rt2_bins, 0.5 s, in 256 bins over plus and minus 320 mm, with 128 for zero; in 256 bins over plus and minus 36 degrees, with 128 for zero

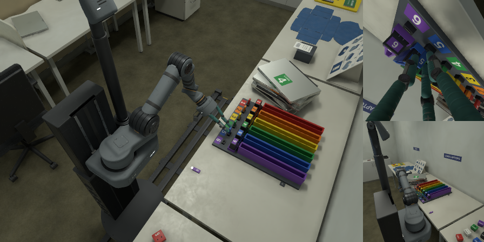R 358 498 60, 81 2 -59, -59 3 -81, 21. Base. Camera 591 -326 1192, -33 51 -79, 84 54 0

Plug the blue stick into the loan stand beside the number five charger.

0 129 128 123 128 128 128 255 128 128 128
